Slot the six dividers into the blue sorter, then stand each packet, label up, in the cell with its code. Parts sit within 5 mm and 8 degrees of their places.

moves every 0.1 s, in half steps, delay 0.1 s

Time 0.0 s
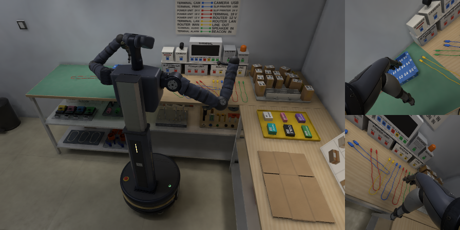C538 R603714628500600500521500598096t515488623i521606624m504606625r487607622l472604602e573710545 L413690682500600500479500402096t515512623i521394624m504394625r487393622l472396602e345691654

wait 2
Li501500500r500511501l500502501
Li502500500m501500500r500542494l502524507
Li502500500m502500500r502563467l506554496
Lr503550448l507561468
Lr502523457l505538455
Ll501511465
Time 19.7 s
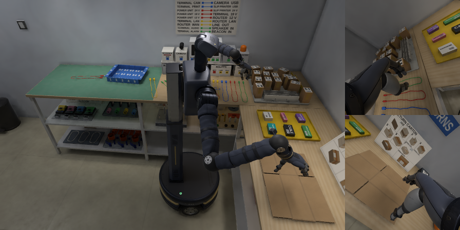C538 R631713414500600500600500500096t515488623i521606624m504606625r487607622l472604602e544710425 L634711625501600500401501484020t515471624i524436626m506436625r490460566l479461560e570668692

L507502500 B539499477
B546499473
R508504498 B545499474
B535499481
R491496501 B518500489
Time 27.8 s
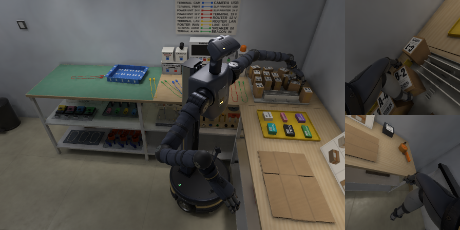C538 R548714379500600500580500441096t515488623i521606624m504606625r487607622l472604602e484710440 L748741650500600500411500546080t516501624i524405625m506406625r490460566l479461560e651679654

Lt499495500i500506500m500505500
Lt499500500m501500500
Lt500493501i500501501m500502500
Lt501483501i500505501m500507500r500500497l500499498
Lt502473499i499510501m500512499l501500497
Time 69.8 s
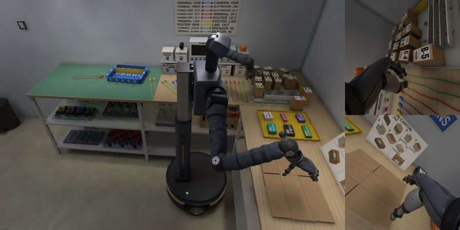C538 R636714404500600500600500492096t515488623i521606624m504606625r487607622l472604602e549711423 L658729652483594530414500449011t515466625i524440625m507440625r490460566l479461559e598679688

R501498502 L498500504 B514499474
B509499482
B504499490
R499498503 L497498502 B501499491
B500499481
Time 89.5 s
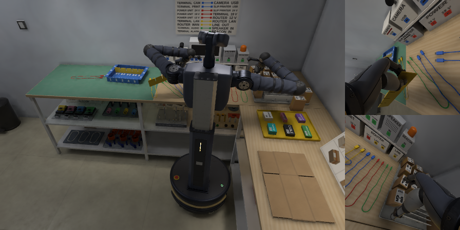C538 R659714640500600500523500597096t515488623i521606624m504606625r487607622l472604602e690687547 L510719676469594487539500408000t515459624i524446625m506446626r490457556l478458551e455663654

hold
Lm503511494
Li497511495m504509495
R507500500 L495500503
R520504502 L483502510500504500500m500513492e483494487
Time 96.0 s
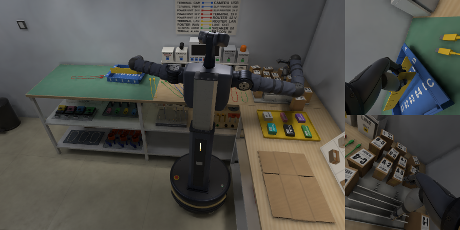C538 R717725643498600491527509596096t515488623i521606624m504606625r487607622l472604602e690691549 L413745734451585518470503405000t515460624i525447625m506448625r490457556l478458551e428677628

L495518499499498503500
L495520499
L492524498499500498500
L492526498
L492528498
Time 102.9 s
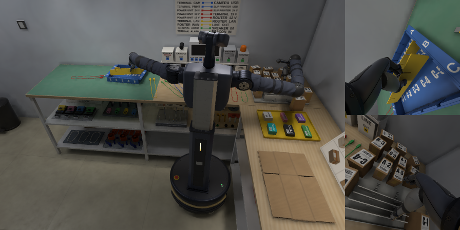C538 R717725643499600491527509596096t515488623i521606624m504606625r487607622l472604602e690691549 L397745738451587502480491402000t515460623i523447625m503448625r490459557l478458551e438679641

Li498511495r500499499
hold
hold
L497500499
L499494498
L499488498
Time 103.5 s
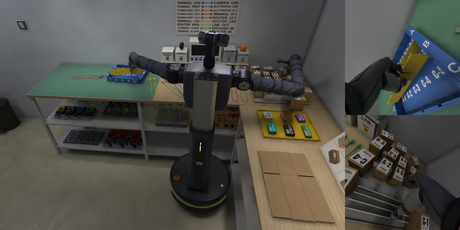C538 R717725643499600491527509596096t515488623i521606624m504606625r487607622l472604602e690691549 L396744738451587502480491402000t515460623i524447625m502448625r490458556l478458551e438679641

L501482497t502478490r500499499
L504480500
L504482500
L502486499503502501500
L502490499505504501500
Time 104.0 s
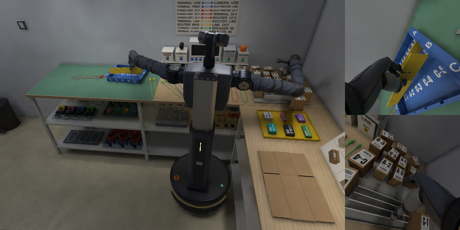C538 R717725643499600491527509596096t515488623i521606624m504606625r487607622l472604602e690691549 L397740737451587503480492402000t515460623i524447625m502449625r490457556l478458551e436677639

L499494498507506500500
L499498498507506500500t501478490i497512495
L499500498505504501500
L500500500505506501500
L500500500507506500500
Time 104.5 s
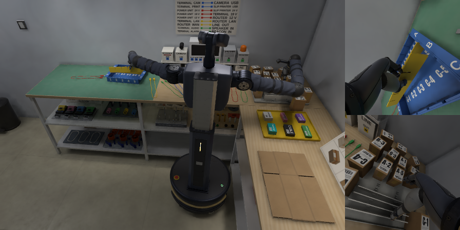C538 R717724643499600491527509596096t515488623i521606624m504606625r487607622l472604602e690691549 L397739737451586510475497403000t514460623i523447625m502449625r490457556l478458551e434677636

L499500498507504500500
L499500498505504501500
L497500499504504500500t500478490m503512493
L500500500503504501500
L500500500503502501500
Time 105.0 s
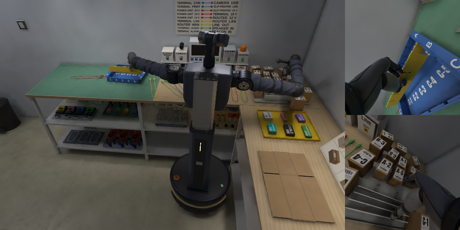C538 R717724643499600491527509596096t515488623i521606624m504606625r487607622l472604602e690691549 L396739737451586516471502404000t514460623i523447625m501449624r490457556l478458551e432677633

Lm503513492
hold
Lm502512493
Lt499478490m498508496
hold
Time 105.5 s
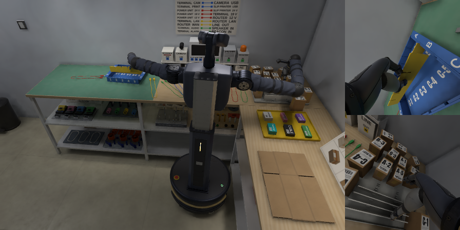C538 R717724643499600491527509596096t515488623i521606624m504606625r487607622l472604602e690691549 L396739737451585517470503404000t515460623i523448625m509449625r490457556l478458551e432678633

hold
Lm498511494
hold
L500502500502502499500
hold
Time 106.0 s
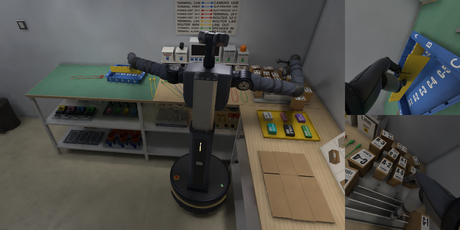C538 R717724643499600491527509596096t515488623i521606624m504606625r487607622l472604602e690691549 L396739738451585518470503405000t514460623i523448625m507447626r490457556l478458551e432678633

L497504499503502501500
L498504501
L500508500500502500500t501479491m498512493
L500510500
L500514500
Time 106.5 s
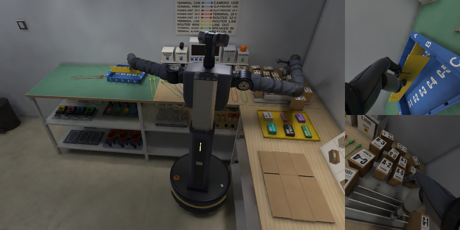C538 R717724643499600491527509596096t515488623i521606624m504606625r487607622l472604602e690691549 L396741738451585520468504405000t514460623i523448625m505447625r490457556l478458551e432679633

L500514500m501514492
L500514500501500502500
L497514499
L499514498501500502500m499512494
L500514500502500503500
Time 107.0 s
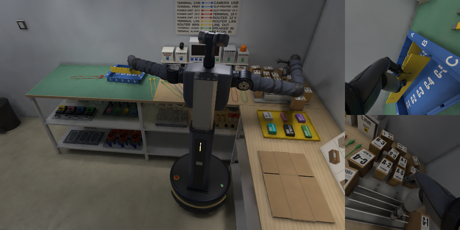C538 R717724643499600491527509596096t515488623i521606624m504606625r487607622l472604602e690691549 L396744738451585520468504405000t514460623i523448625m506448625r490457556l478458551e432680633

L502518499
L502516499500500504500m502514492
L502512499
L503508501501500502500
Lm499511494
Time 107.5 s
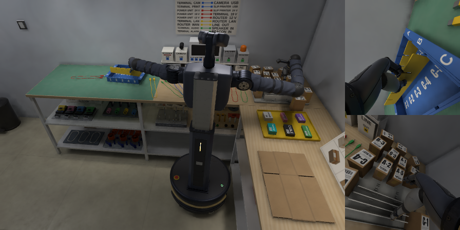C538 R717725643499600491527509596096t515488623i521606624m504606625r487607622l472604602e690691549 L396748738448583521468504405000t514461623i523448625m506448625r490457556l478458551e432681634

hold
hold
Lm501512493
L499498498502500499500
L499494498502500496500
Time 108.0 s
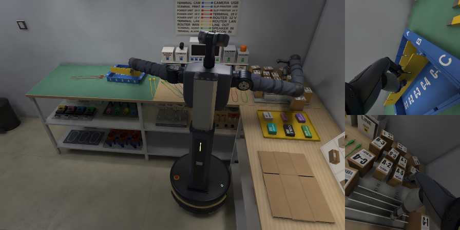C538 R717725643499600491527509596096t515488623i521606624m504606625r487607622l472604602e690691549 L396749738448583521468504405000t514460623i523448625m506448625r490457556l478458551e432681634

L497490499503500493500m499510494
L497490499505498492500
L499490498505498492500
L499490498504500495500
L500492500504500495500
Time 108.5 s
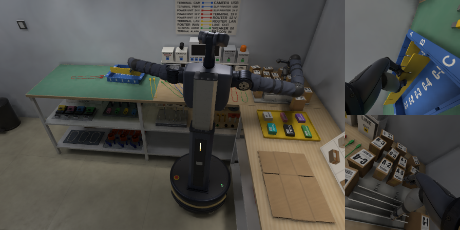C538 R717725643499600491527509596096t515488623i521606624m504606625r487607622l472604602e690691549 L396746738452585524469509405000t514460623i523448625m508448625r490457556l478458551e431681632

L502496499
L503498498
hold
L503500498499500498500
L503504498
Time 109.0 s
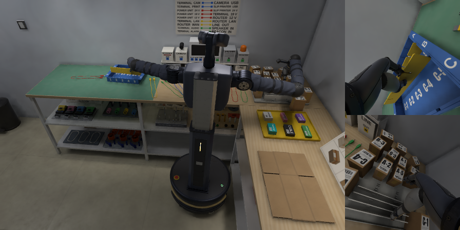C538 R717725643499600491527509596096t515488623i521606624m504606625r487607622l472604602e690691549 L396745738453585525470511405000t514460623i523448625m508448625r490457556l478458551e430681631

L502504499
L500504500
hold
L500500500501500497500
hold
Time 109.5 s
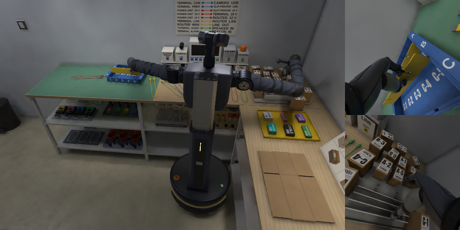C538 R717725643499600491527509596096t515488623i521606624m504606625r487607622l472604602e690691549 L397746737454585525470511405000t514460623i523448625m508448625r490457556l478458551e431682631

L499500498
Lt502478491
hold
hold
hold
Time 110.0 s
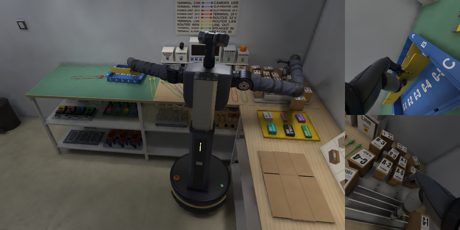C538 R717725643499600491527509596096t515488623i521606624m504606625r487607622l472604602e690691549 L397746737455586525470512405000t514460623i523448625m508448625r490457556l478458551e431682631

L500500500500498500500
hold
L502500499499498498500
L501502497
L501502497499498498500
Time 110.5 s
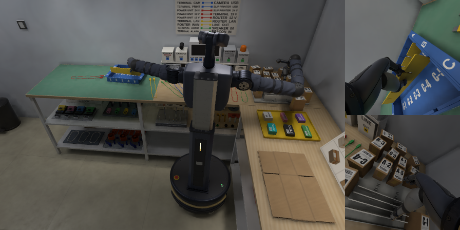C538 R717725643499600491527509596096t515488623i521606624m504606625r487607622l472604602e690691549 L397747737455586524471511405000t515460623i523448625m508448625r490457556l478458551e431681631

L499502498
L499502498500498496500
L500504500
L500504500t502478490m497512494
L502502499499502498500
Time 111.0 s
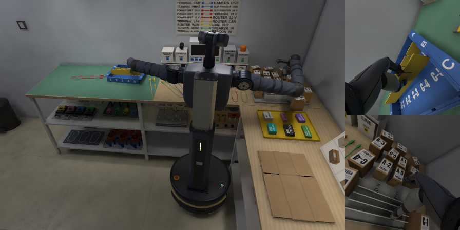C538 R716724643499600491527509596096t515488623i521606624m504606625r487607622l472604602e690691549 L396748737456587523473512404000t514460623i523448625m507448625r490457556l478458551e431682632

L502502499
hold
hold
hold
L502502499
L502506499
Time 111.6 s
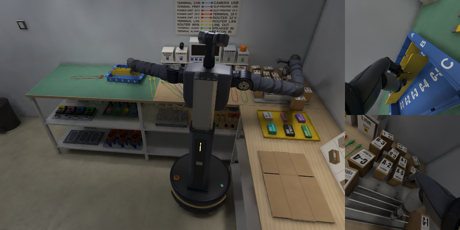C538 R716724643499600491527509596096t515488623i521606624m504606625r487607622l472604602e690691549 L396748737457587523472511405000t514460623i523448625m505448625r490457556l478458551e431682632

L503514501498500501500
L503520501498500504500
L503522501
L502520499499500503500
L502518499
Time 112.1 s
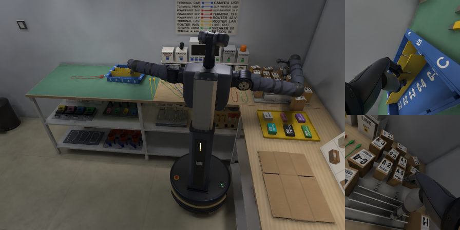C538 R717725643499600491527509596096t515488623i521606624m504606625r487607622l472604602e690691549 L397752737455587522472510404000t514460623i523448625m505448625r490457556l478458551e432684633

L502514499
L500510500e505498509
L500506500499500503500e503498505
Le501498502
L499500498500500500500
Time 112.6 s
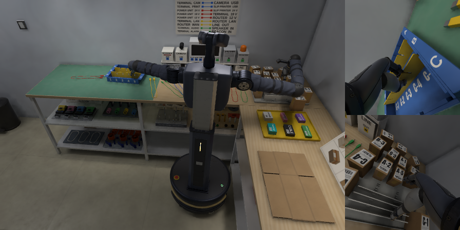C538 R717725643499600491527509596096t515488623i521606624m504606625r487607622l472604602e690691549 L397755737454586522472509405000t514460623i523448625m505448625r490457556l478458551e433685634

hold
hold
hold
Ri499500500m500493500r500499500
Ri497500500m500467494r500480501l501492504
Ri495500500m501445473r501448487l503463506
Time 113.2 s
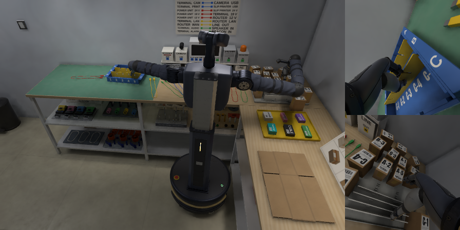C538 R717725643499600491527509596096t515488623i521606624m504601625r487605622l472604602e690691549 L397755737454586522472509405000t514460623i523448625m505448625r490457556l478458551e433685634

Ri495500500m502450457r502438457l507439486
Rm502473461r502459447l506447460
Rl505474456
Rm500498493r501499488l500497474
Rm500499495r500500498l500500492
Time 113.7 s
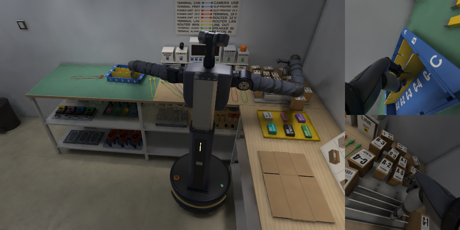C538 R717725643499600491527509596071t515488623i515605624m506544579r490540570l479538567e690691549 L397755737454586522472509405000t514460623i523448625m505448625r490457556l478458551e433685634

Rr500500498
Rr500501497l500500496 Lt502484494i498509496m500510495
Rm500500499r500500498l500501497 Lt501495498i499503498m500503498
Rr500500498l500501497 Lt500501500i500499500m500499500
Lt500502500i500498500m500498500
